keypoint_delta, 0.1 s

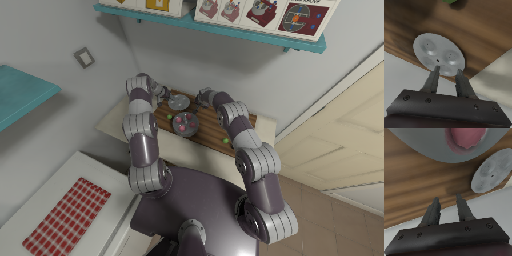R 61 670 610, -6 89 46, -91 -24 34, 39. L -159 685 697, 36 85 39, -92 25 31, 40. Base. Head 18 57. Camera 767, 0 84 54, 100 0 0

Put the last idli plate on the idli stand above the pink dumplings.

R510516524495499503493498498 L499506507495498503496500505 B500500500
